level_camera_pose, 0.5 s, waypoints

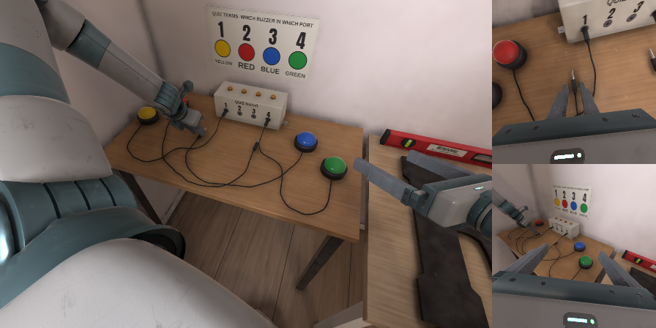R 290 360 310, -29 39 87, 96 12 26, 128. L -185 606 672, 18 88 43, 92 1 -39, 28. Base. Camera 641, 0 77 64, 100 0 0
R573590327471539587596512526128 L454651418518588543592501461028 B500500500

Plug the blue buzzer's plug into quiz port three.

R573590327471540587596512526128 L455655420519588543592500460028
